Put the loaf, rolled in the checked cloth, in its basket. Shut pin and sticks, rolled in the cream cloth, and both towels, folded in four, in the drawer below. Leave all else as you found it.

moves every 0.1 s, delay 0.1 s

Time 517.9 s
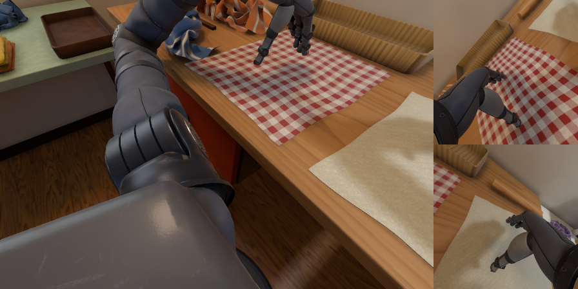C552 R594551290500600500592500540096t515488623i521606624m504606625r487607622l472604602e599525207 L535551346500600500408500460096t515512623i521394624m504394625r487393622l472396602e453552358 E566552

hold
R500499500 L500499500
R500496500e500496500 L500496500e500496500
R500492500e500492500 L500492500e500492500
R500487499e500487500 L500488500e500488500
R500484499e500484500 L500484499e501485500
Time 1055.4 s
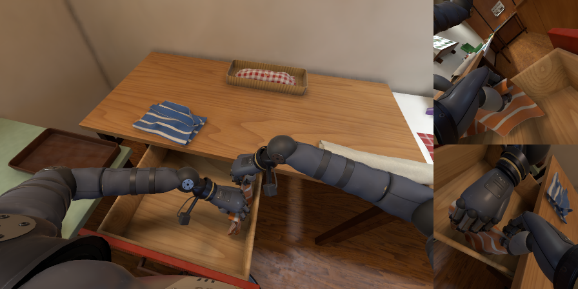C553 R524650320519598503405517526000t518544622i522560625m504559625r488555622l473556609e605591272 L518661294533594492409534523000t517458622i522442626m504445626r487450622l472449609e405605294 E515552

R492516499503500498500 L495516498
R490516499503500498500 L494515497499500499500
R489515499 L494514498
R488514498501500499500 L494513498500500499500
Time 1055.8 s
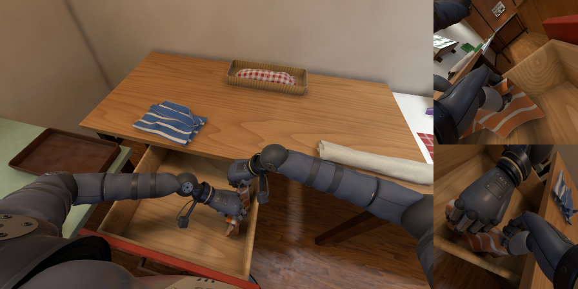C552 R521656320521597508405519526000t518544622i522560625m504559625r488554622l473556609e602594272 L516667294535593491410536523000t517458622i522442626m504445626r487450622l472449609e405607292 E515552

R488513498 L493512498500500498500
R487512498 L492511497
R487512499500501499500 L492510497500500499500
R487512499 L492510497500500498500
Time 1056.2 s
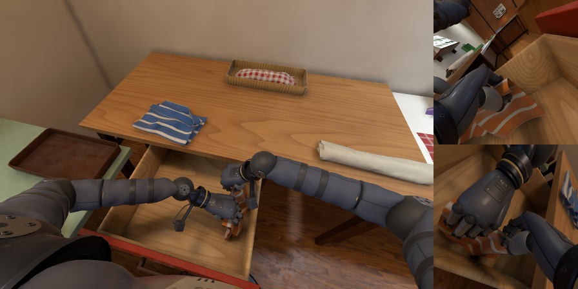C552 R516662319522597508406519527000t518544622i522560625m504559625r488554622l473556609e597598273 L513673293536593491410538523000t517458622i522442626m504445626r487450622l472449609e403609288 E515552

R487512499500500499500 L492510498
R487513500499500499500 L491510499499500499500
R487513501499500499500e485503507 L491510500499500499500
R487512501499500499500e484503507 L491510500499500498500
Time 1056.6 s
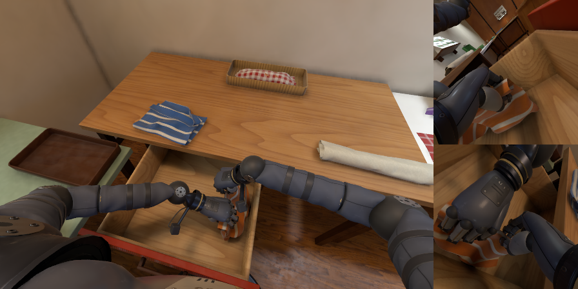C552 R511668319524597507406521527000t518544622i522560625m504559625r488554622l473556609e591601274 L510677292538592490411540523000t517458622i522442626m504445626r487450622l472449609e402611285 E515552

R487512502499500499500 L491510500500500498500
R487513501499500499500 L491509500500500498500
R487512502499500499500 L491509500
R487512502498500499500 L491509500499500499500
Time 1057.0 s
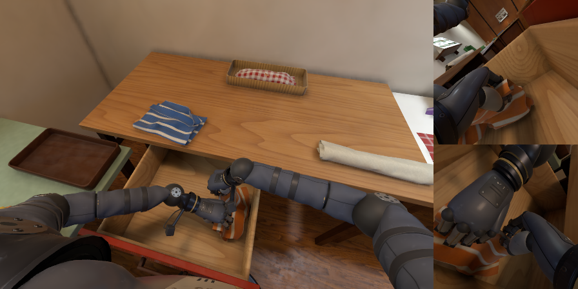C552 R505673319526596505406523527000t518544622i522560625m504559625r488554622l473556609e584603277 L506681293541591490412542523000t517458622i522442626m504445626r487450622l472449609e400613280 E515552

R488513502498501499500 L491509501499500499500
R488513502498501499500 L491508501500500498500
R488513502498500499500 L491507500500500498500
R487512502498500499500 L491507501
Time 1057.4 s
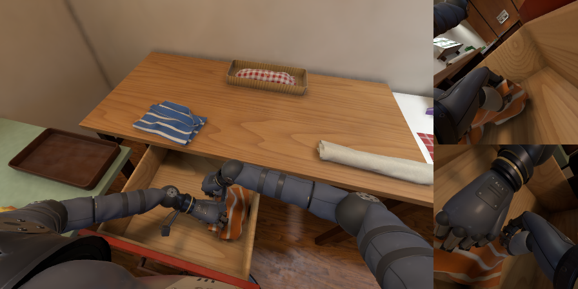C553 R500679320527596502407526527000t518544622i522560625m504559625r488554622l473556609e577605278 L502685293543590489413544522000t517458622i522442626m504445626r487450622l472449609e400614277 E515552

R487513502498500499500 L490507501500500499500e498500497
R488513502498500499500 L490507501500500499500e498500497
R488512503498500499500 L489506501499500499500e498500496
R487511503497500499500 L489506502499500499500e499500495
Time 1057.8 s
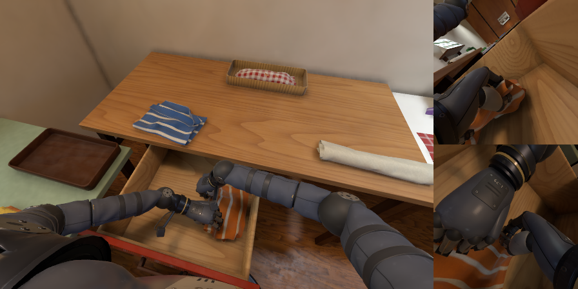C553 R495684321529596499407528525000t518544622i522560625m504559625r488554622l473556609e568607279 L498687293545589489414546522000t517458622i522442626m504445626r487450622l472449609e399614274 E515552

R487511503497500500500 L488506502e498500496
R488510503497500500500 L489505502m500509496e498500497
R490507503497500500500 L491504502e497499498
R493504502 L494503501e498499499
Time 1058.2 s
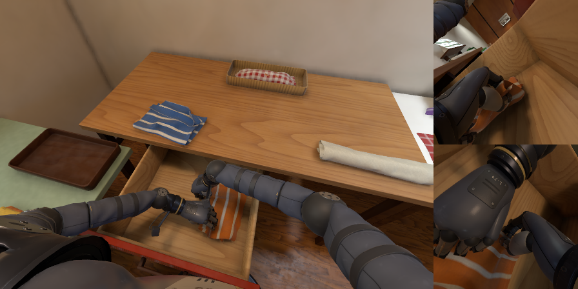C552 R489689322530595494408530524000t518544622i522559625m504559625r488554622l473556609e559608279 L493690294546588488415547522000t517458622i522442626m504445626r487450622l472449609e398614273 E515552

R497503501 Lr500501499
R499501500500500500500 Li498518493l500501500
hold
L500500500t501478490
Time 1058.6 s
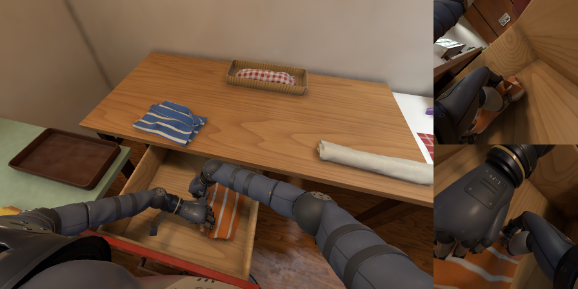C552 R487690322530595493408531523000t518544622i522559625m504559625r488554622l473556609e555608279 L492691295546588488414547522000t517458622i522443626m503446626r487451622l472449609e398614273 E515552

Lm501509496
Lt501479491i498517494
Lt500487495i498512496m501505497r500498500l500497500
R500501501t500518491i498486495 L500500500t499501500i499502498m501497499r500492500l501494500
Rt499509496i498491497m500496498r500502500l500502500 L499501500t498507501i500498499m501494499r501492500l500492500
R498501500t497493502i499501500m500503500r500509500l500507500 L498501500t498509501i500495499m500493499r500491500l500491500
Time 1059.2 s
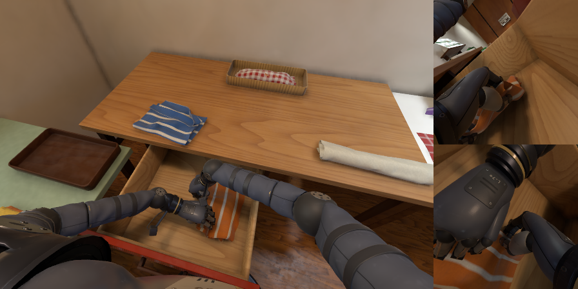C552 R487691323530595493408531523000t518544622i521560625m504559625r488554622l473556609e555608279 L491691295545588488414547522002t516460623i521443626m504444625r487446621l473446609e398614273 E515552

R497501500t497485502i500505500m500506500l500510500 L497501500t499512501i500492500m500492500r500491500l499490500
R496500501t497484502i501506500m500506500r500508500 L495500501t500508501m500494500r500492500l500493500
R495499501t498484501i500508500m500508500r500508500l500509500 L492500502t500507500i500493500m500493500r500492500l500491500
R492499502t500492501m500505501 L489499503t500505500i500494500m500494500r500493500l500492500
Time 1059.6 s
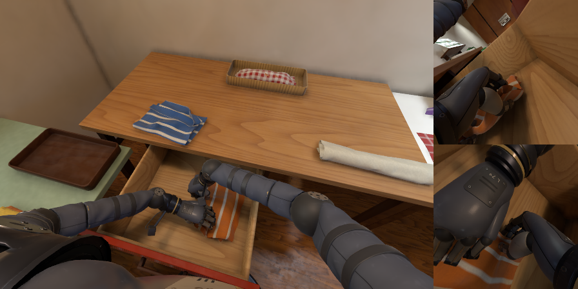C552 R486691323530595493408531523020t515530624i521565625m504565625r488564622l473566609e554608279 L490691295545588488414547522022t515472624i521435625m504435625r488435621l473435609e397614272 E515552

R489498502i500504500m500504500r500505500l500505500 L485498504
R487496503t500499500m500502500r500503500 L480497506
R486494503 L476496507501500501500r500499500
R487491504500501501500i500501500 L474494506501500502500
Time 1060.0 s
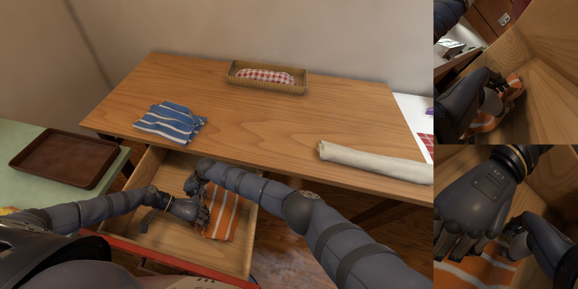C552 R482690324530595493408531523031t515524624i521570625m504570625r488571622l473572609e549607280 L483690297545588488414547522031t515476624i521430625m504430625r487430621l473428609e394612271 E515552

R489486503500501503500 L475492506501500503500
R492483502501501504500t500499500i500501500m500501500r500501500l500501500 L478490506501500505500t500501500i500499500m500499500r500499500l500499500e484481505
R496481501501501504500 L481487505502499506500
R501479500501502504500t500498500i500502500m500502500r500502500l499502500 L485484505502498507500t500502500i500498500m500498500r500498500l500498500
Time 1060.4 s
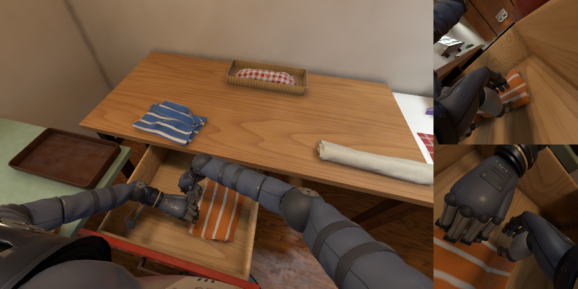C552 R477683325526596493407527525032t515523624i521571625m504571625r488571622l473573609e548605281 L472686300540591490412541522032t515477624i521430625m504430625r487429621l473427609e388605272 E515552

R506477499501503504500e524495505 L488481504501498507500
R509475498501504503500t500497500i500502500m500502500r500502500l500503500 L490478505501497507500t500503500i500497500m500497500r500498500l500497500
R510474497501504503500l500502500 L491475505502496507500i500498500l500498500
R511474497501504504500t500497500i500502500m500502500r500502500l500502500 L492475505502496507500t501503500i500498500m500498500r500498500l500498500
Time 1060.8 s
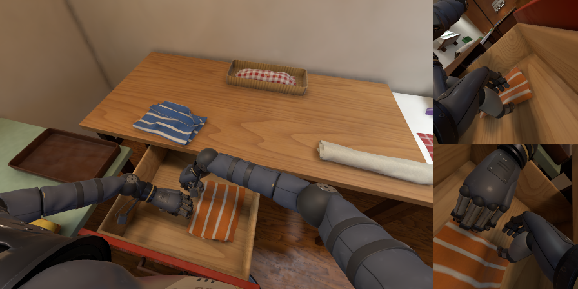C552 R479674325521598494407522529037t515521624i521573625m504573625r488574622l473575609e557604282 L467678302531595494407531520037t514479624i521427625m504427625r487427621l473424609e381596273 E515552

R511475497501505504500 L493476506501496506500
R511476497501506503500i500502500m500502500r500502500l500502500 L493478506500495505500i500498500m500498500r500498500l500498500
R511476498501507502500 L493478507500494505500t500501500i500499500
R511476498501508502500t501499500i500501500m500502500l500502500 L492479507500493504500t500502500i500499500r500498500
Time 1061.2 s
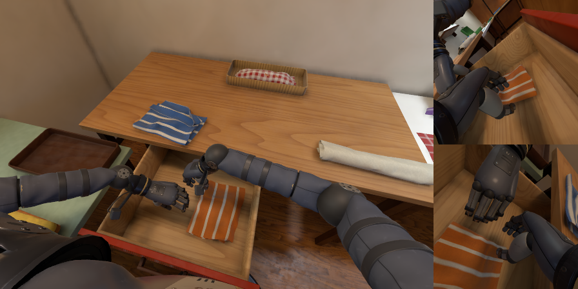C552 R484663323515599494409516537041t514519624i521575625m504575625r488576622l473577609e568603282 L463668304523597497404523513041t515481624i521425625m504425625r487425622l473422609e376585275 E515552

R511476498501509502500i500501500m500501500 L492480508500493504500i500499500r500499500l500499500
R512477498501509502500t500498500i500501500m500501500r500501500l500501500 L493480508500493504500i500498500m500499500r500499500l500499500
R512477498501509502500i500501500l500501500 L494480509500493504500i500499500
R512477499501509502500t500498500i500502500m500501500r500502500l500501500 L494480510500493504500t500501500i500499500m500498500r500498500l500498500
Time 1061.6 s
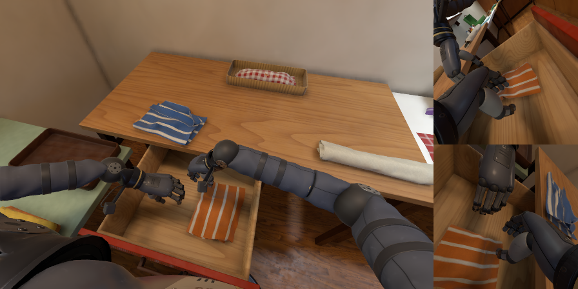C552 R488653323511599494414512549043t515518624i521576625m504576625r487577622l473579609e576601281 L460660308517599499401517503044t515483624i521424625m504424625r487423621l473421609e373576275 E515552

R513478499501508502500m500501500l500501500e516493499 L494481509500493504500i500499500
R513478499501508502500t500498500m500502500r500502500l500502500 L495481510500493504500t500502500i500498500
R514477498501509502500t500499500i500501500 L495481511500493504500m500499500
R514478499501509502500t500499500i500501500 L496481511500493503500t500502500m500499500r500499500l500499500
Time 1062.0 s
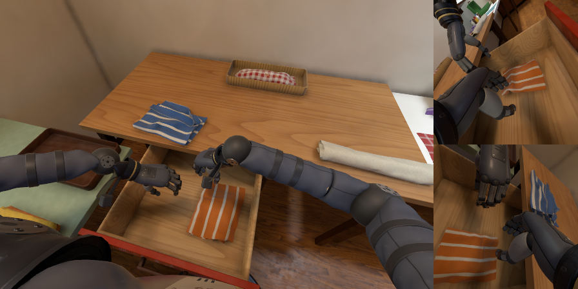C552 R493643322507600495420509560047t515516624i521578625m504578625r487579622l473581609e583599280 L457652312511599501401511493047t515484624i521422625m504422625r487422621l473420609e371569274 E515552

R514479499501508502500t500499500i500501500m500501500 L496483511500494503500
R512482499501507501500i500501500r500501500l500501500 L497485510500495503500i500499500m500499500r500499500l500499500
R509487500501505501500 L497489508500496503500
R506492499500503500500 L498493505500497502500
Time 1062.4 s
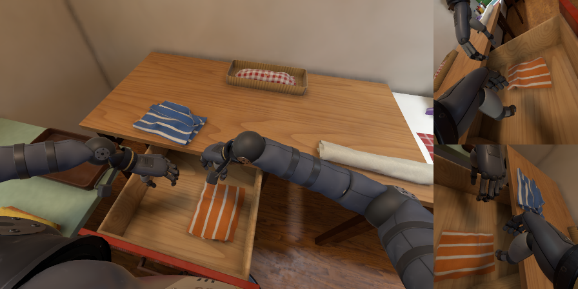C552 R499635322504600496428505569049t515515624i521579625m504579625r487579622l473582609e588598279 L455645317506600501401506484049t515485624i521421625m504421625r487421621l473419609e370564274 E515552

R503496499
R501499500500501500500 L500499500
hold
R500500500
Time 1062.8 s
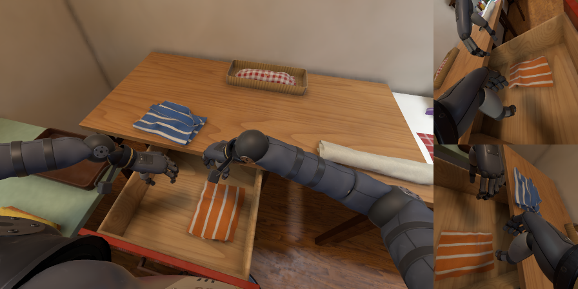C552 R500634322504600496429505570049t515515624i521579625m504579625r487580622l473582609e590597278 L455644318505600501402505482049t515485624i521421625m504421625r487421621l473419609e370563274 E515552

B500500503
B500500513
B500500530
B500500548
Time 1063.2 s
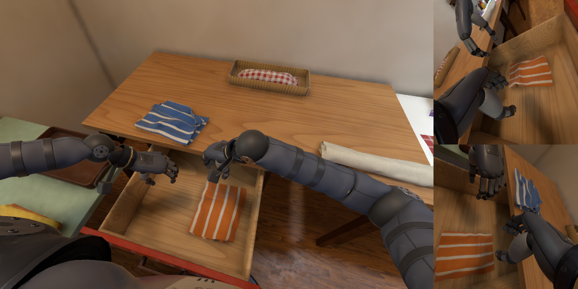C553 R500634322503600496429505570049t515515624i521579625m504579625r487580622l473582609e590597277 L455643318505600501402505482049t515485624i521421625m504421625r487421621l473419609e370563275 E515552

R498500500 L498500499 B500500560
R498500499500499500500 B500500567
R499500499 L499500499500499500500 B500500568
B500500563
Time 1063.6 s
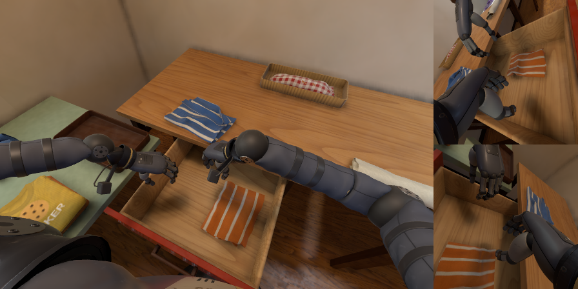C553 R500634322503600496429505570049t515515624i521579625m504579625r487580622l473582609e592597276 L455644318505600501402505482049t515485624i521421625m504421625r487421621l473419609e372563277 E515552

B500500554
B500500540
B500500523
L502500501
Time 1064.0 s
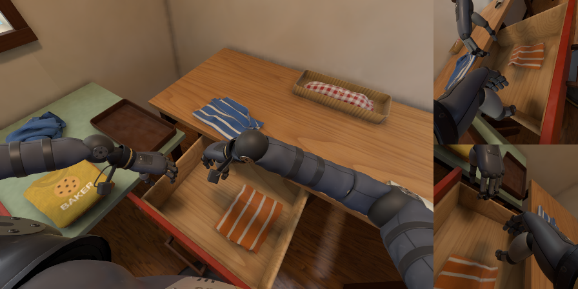C552 R500634322504600496429505570049t515515624i521579625m504579625r487580622l473582609e591597277 L455644318505600501402505482049t515485624i521421625m504421625r487421621l473419609e371563275 E515552

R503500500500501500500 L503500501500501500500
hold
L500499500
R499499500
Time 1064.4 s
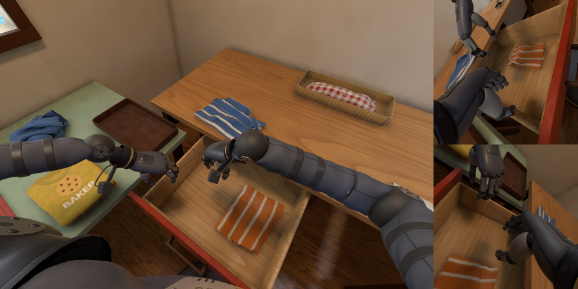C553 R500634322504600496429505570049t515515624i521579625m504579625r487580622l473582609e590597278 L455644318505600501402505482049t515485624i521421625m504421625r487421621l473419609e370563274 E515552

hold
hold
hold
R501499503500502500500 L502497505500499500500
R502497506500505501500 L503495511500498500500
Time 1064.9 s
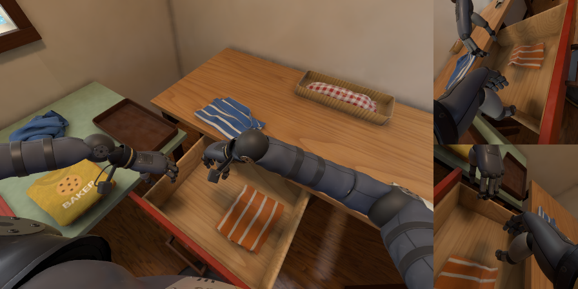C552 R500633322504600496429505570049t515515624i521579625m504579625r487580622l473582609e590597278 L455643318505600501402505482049t515485624i521421625m504421625r487421621l473419609e370563274 E515552

R504496510500508501500 L505491519499497500500
R505496513500511501500l500499500 L507489525499496500500i500501500
R506495515501513501500 L509487529499495499500
R506494515501514502500 L510487530499495499500
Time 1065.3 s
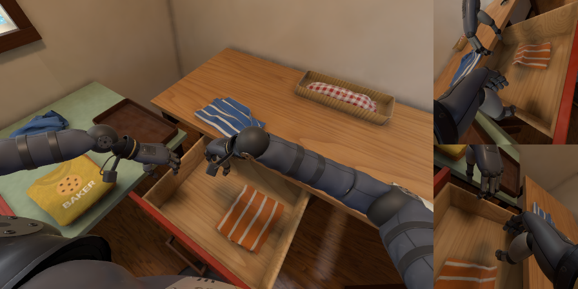C552 R501632326502600496437504578049t515515624i521579625m504579625r487580622l473582609e589597279 L457640325505600500403505478049t515485624i521421625m504421625r487421621l473419609e371567277 E515552

R506494515501514502500 L510487530499495500500
R506495515500513501500t500501500r500499500 L510488529499495500500t500499500r500501500l500501500
R506496516500513501500i500499500m500499500 L510488529499495500500m500501500
R506496516501514502500m500499500 L510489529499495500500m500500501
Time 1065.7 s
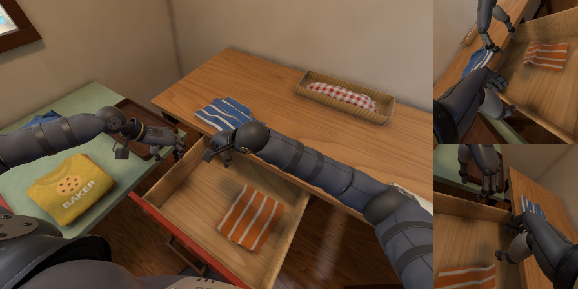C552 R504630332499600496454503589049t515515624i521579625m504579625r487580622l473581609e588598279 L461635338506600499404505471049t515485624i521422625m504421625r487421621l473419609e376574283 E515552

R506496515501514501500 L510491528499495499500m500501500
R506496515500514501500r500499500l500499500 L511492527499495499500
R506497515500514502500 L511493527499495500500i500501500
R506498516501514502500t500501500 L511494527499495500500t500499500
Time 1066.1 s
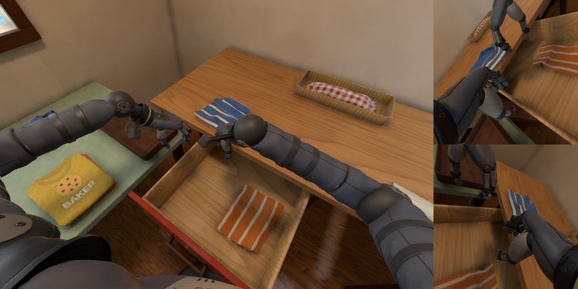C552 R506628339496600497473501596048t515515624i521578625m504578625r487579622l473581609e585598280 L465631350507600497407506464048t515485624i521422625m504422625r487421621l473419609e382580290 E515552

R506498515501513501500i500499500m500499500 L512495526499495500500t500495500i500503500m500501500
R505498515501513501500 L513496525499495500500t500499500i500501500
R506499515501514501500e493497505 L513498525499495500500
R506500515501514501500 L512500524499496499500i500499500
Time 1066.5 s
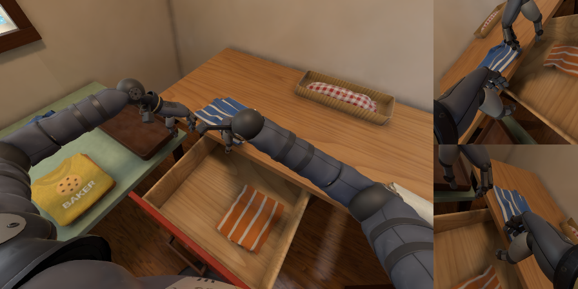C552 R509627346493600499493500600046t515516624i521578625m504578625r487578622l473580609e582598281 L470629361507600496410505457044t515482624i521424625m504422625r487421621l473419609e390584297 E515552

R506500515501514501500 L512500524500496499500
R505500514501514501500 L512500524500496500500e518500516
R505500514502513501500 L513500523499496500500e519500516
R506501514502513500500 L513499523499496499500
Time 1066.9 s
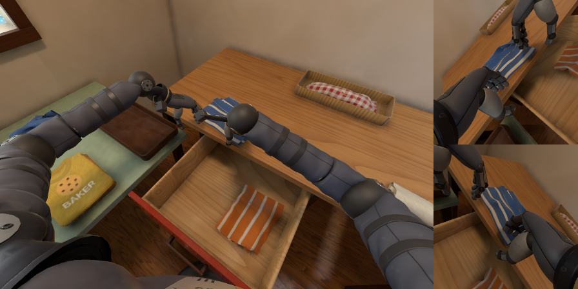C553 R511627352492600502514499599046t515516624i521577625m504577625r487578622l473580609e578598283 L476629371508600495413505452046t515483624i521423625m504423625r487421621l473419609e398586304 E515552

R506501514501514500500 L513500522499496499500
R505500514501514501500 L512500523500496500500
R505501514502514501500 L512500522500496500500
R505502514502514501500 L513500521500496500500
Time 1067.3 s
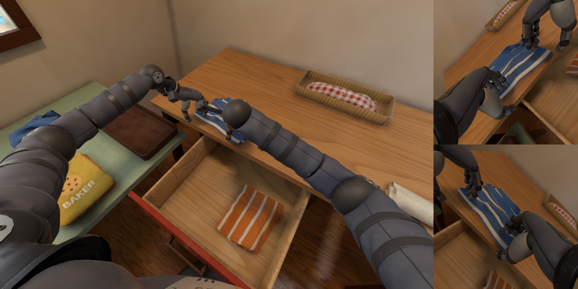C553 R513627358492599506534498594046t515516624i521577625m504577625r487578622l473580609e573597285 L481628381509599493416505447046t515483624i521423625m504423625r487421621l473419609e407587310 E515552

R505502513501513501500 L513500520499496500500
R505501512501512500500 L512500518499497500500
R503501509501509500500e493493505 L509499514500497499500
R502501506501506500500e497492505 L506500510
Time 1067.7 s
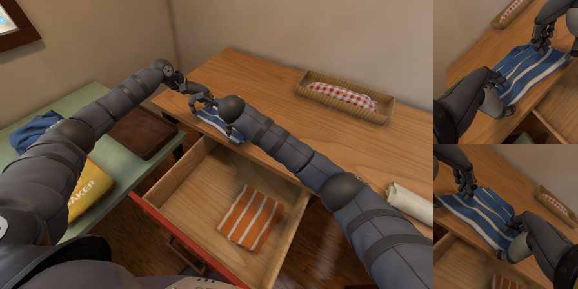C553 R515628364492599509551496586046t515516624i521577625m504577625r487578622l473580609e567597286 L486628390510599492418504442046t515483624i521423625m504423625r487421621l473419609e417586316 E515552

R501500503501503500500e499495503 L503500505500499500500
hold
hold
hold
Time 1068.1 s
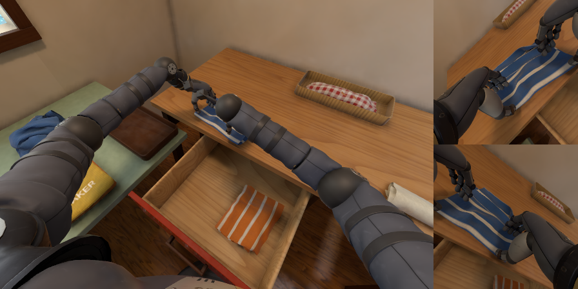C552 R516629366492599510556496583046t515516624i521577625m504577625r487578622l473580609e567595288 L488629392511599492420504441046t515483624i521423625m504423625r487421621l473419609e420586317 E515552

R499502499r500499500l500499500 L498502499r500501500l500501500
R499505497r500498500l500498500e503498501 L497504499r500502500l500502500
R498508496t500506500i500497500m500498500 L496508498t500494500i500503500m500501500
R499510496t500502500i500498500 L496510498t500498500i500502500m500502500r500502500l500502500
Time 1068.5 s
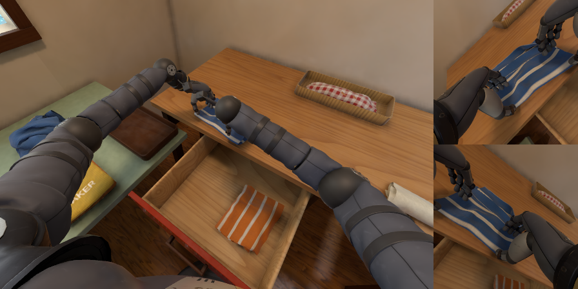C552 R516630365493599511556495583046t515516624i521577625m504577625r487577622l473579609e567595288 L487630392511599492420504441045t515483624i521423625m504423625r487423621l473421609e419586317 E515552

R499513496t501508499i500496500m500497500 L497512498501500500500t500492499i500504500m500502500
R499513497t500499500i500500501m500499500 L498513498t500502500i499500500
R500514499i500501500 L500514499i500499500
R500512501i500501500m500501500 L501512501
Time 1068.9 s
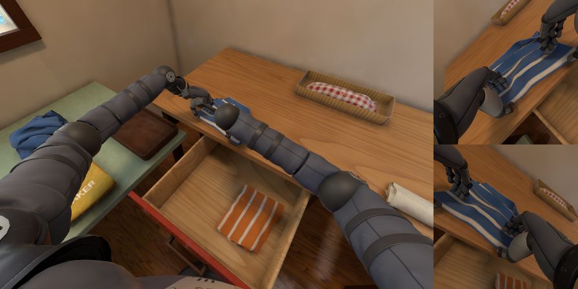C552 R515635364492599511556495583038t515521624i521575626m504575625r487576622l473579609e567597287 L486635391511599493420505441039t515479624i521426625m504425625r487424622l473422609e418588315 E515552

R501510501 L501510501
R501507501 L501507501
hold
hold
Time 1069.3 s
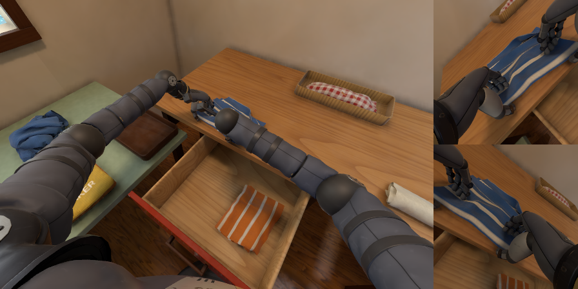C553 R516639365493599510556495583041t515519624i521575625m504575625r487576622l473578609e567598286 L486639392511599493420504441042t515482624i521424625m504425625r487424622l473422609e420590315 E515552

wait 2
R500500500 L500500500
R500501500 L500501499
R500502500
L500501500
R500501500 L500501500
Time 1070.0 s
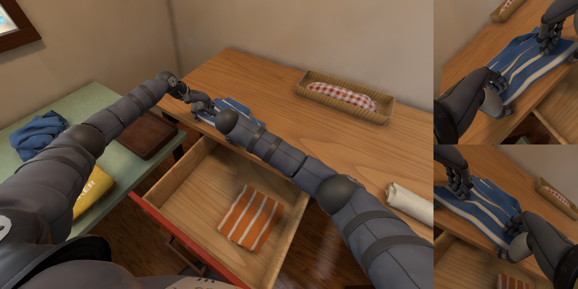C552 R516640365492599511556495583041t515519624i521575625m504575625r487576622l473578609e567598285 L487639392511599493420505441042t515482624i521424625m504425625r487424622l473422609e420590315 E515552

R500502500 L501502500
hold
R500502500 L500502500
Rr500496500l500496500 L500503500t500498500i500502500m500502500r500502500l499502500
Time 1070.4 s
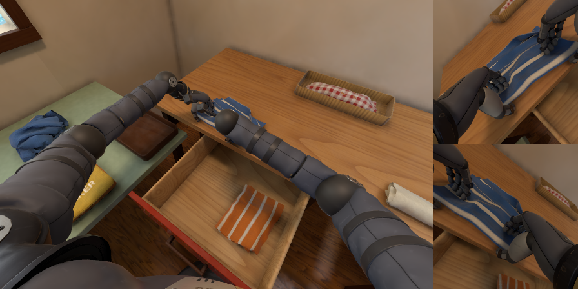C552 R515640365493599511556495583041t515519624i521575625m504575625r487576622l473578609e566599286 L487640392511599494420505441042t515482624i521424625m504425625r487424621l473422609e420591315 E515552

R500502501t500507499i500496499m500499500r500494500l500493500 Lt500493499i500503499m500501500r500505500l499506500
R500503501t500502500i500498500m500498500r500498500l500498500 L501503500t500498500i500502500r500502500l500502500
Rt501509499i500495499r500497500l500497500 L501503500t501491499i500505500m500502500r500505500l500504500
R501502501t500500501i500498501m500498501r500499500l499500500 L501503500t500500501i500502501m500502501r500502500l500501500
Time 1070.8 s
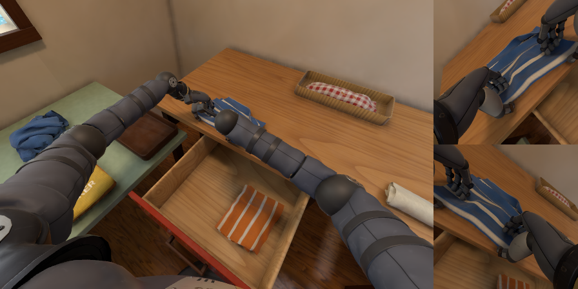C552 R516640365493599511556495583036t515522624i521573625m504574625r488572622l473574609e566599286 L487640392511599494420505441036t515478624i521427625m504427624r487427621l472426609e420591315 E515552

R501503502499501501500t500504500i500498500m500499501r500497500l500497500 L501503500t500497500i500502500m500501501r500504500l500503500
Rt501514497i500493499m500495500r500496500l500497500 L501503501t501487497i500507498m500504499r500505500l500504500
R500503501t502523493i499488497m500493499r500496500l500496500 Lt502479494i500511497m500506499r500505500l500504500
R501503501i499489497r500496500l500496500 L501504500m500506499r500504500l500503500
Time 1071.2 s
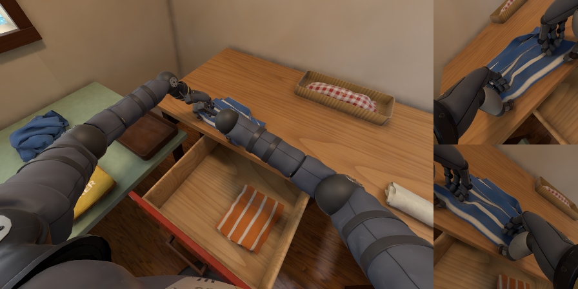C552 R516640366492599511557495582022t516532623i521566625m504572625r488569622l472571609e566598286 L487640393511599494420505441021t516468623i521434624m504430624r487431622l472430609e421591315 E515552

Rt500509497i500494499m500494499r500496500l500496500 Lt501489497i499506499m500505500r500504500l500503500
R501503501t499499502i500499501m500496500r500496500l500496500 L500504501t499498500i500503500m500503500r500504500l500503500
R501503501t498493503i500502501m500498500 L500504501t498502502i500501501r500504500l500504500
R501503501t498493503r500497500l500498500 L500504501t498504502r500504500
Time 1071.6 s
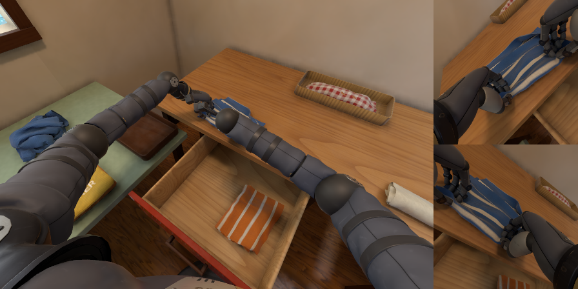C552 R516640366492599511557495582005t517542620i521559624m504567624r488565622l472566609e566598286 L488640393511599494420505441008t518460621i521438624m504435624r487435622l472434609e421591316 E515552

R501503501t498493502i500503501m500499501r500499500l501500500 L500504501t498505502i500499501m500500501r500502500l500501500
R501503502t499492502i501504501m500500501r500502500l500503500 Lt498508502i500497501m500499501r500499500l500497500
Rt499491502i501505501r500504499l500504500 L500505500t498510502i500495501m500498501r500497500l500495500
R501504501t499495501i500502501m500499501r500502500l500502500 L501504501t499507502i500498501m500500501r500499500l500498500
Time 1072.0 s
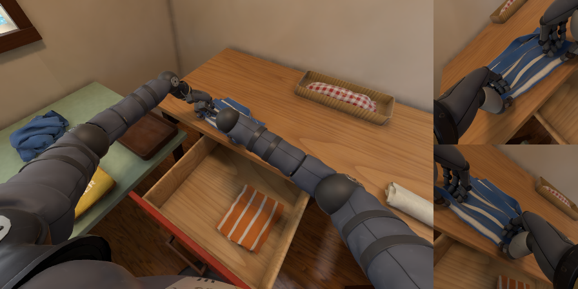C552 R516640367492599511557496582017t516532623i521563625m504565624r488564622l472566609e566598286 L488640393511599494420505441015t516467623i521436625m504436624r487436621l473434609e422591316 E515552

R501503502t499499501i500501501m500502501r500498500l500497500 L501504501r500499500
Rt500508498i500497499m500500501r500495500l500495500 L501504501i500501500
R501504501t501515496i500493498m500499500 Lt500499500m500498502r500498501
R502503502t502519494i499491497m500497499r500497500 L501504501t500498500i500502500r500501501l500503500
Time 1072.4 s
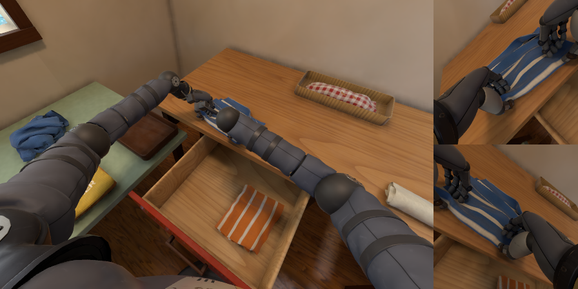C552 R516640367492599511557496582015t515533623i521563625m504564624r488563622l472564609e566598286 L489640393511599494420505441021t515472625i521435626m504437624r487436621l473433609e423591316 E515552

Rt502521492i499490497m500495499 Lt501489497i500506498m500500501r500505501l500506500
R501503502t501516493i500492497m500495499r500498500l500499500 L501504501t501481494i500510497m500503499r500505500l500506500
Rt501509496i500494498l500498500 L501504501t502479493i500511497m500503499r500504500l500504500
R501503501t499488506i500503502m500500502r500497500l500496500 L501504501t501483494m500503499
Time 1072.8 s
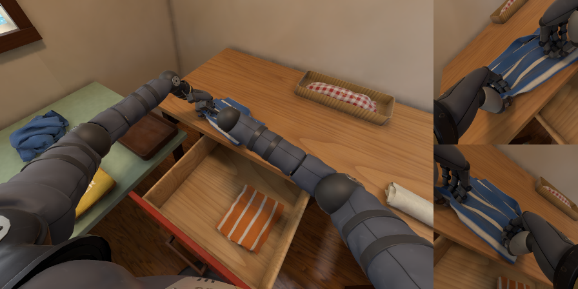C552 R517640368492599510557496582000t516549618i521558623m504559623r488559621l472562609e566598286 L489640394511599494420505441005t517460622i521442624m504440624r487440622l473439609e423590316 E515552

R502502502t499489506i500502502m500499502r500496500l500495500 L501504501t501483493i499510497m500504499r500502500l500502500
R502502503t499493504i500500501m500499502l500495500 L502504501t501483493i499512496m500504499r500502500
Rt499500502i500497501m500498502r500496500l500494500 L502504501t501482492m500504499r500503500l500502500
R501504501t499501501i500496500m500498501r500496500l500494500 L501504501i499513495m500504498l500502500
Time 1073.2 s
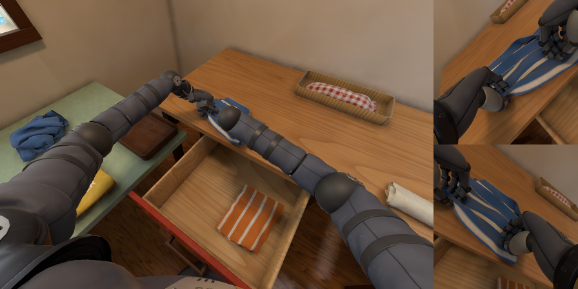C552 R517640368492599510557496582001t515541623i521559625m504556624r488555621l472557609e566598287 L490640394511599494420505441000t517457622i521442625m504442624r487443621l473441609e424590317 E515552

R501504501t500503501i500496500m500497501r500496500l500494500 Lt501481491i499514495m500505499r500503500l500503500
R501504501t500505500i500495500m500496501r500496500l501495500
Ri500495500m500496500r500495500
Rt500505499i500494499m500495500 Lt502480491i500515495m501504498r500502500
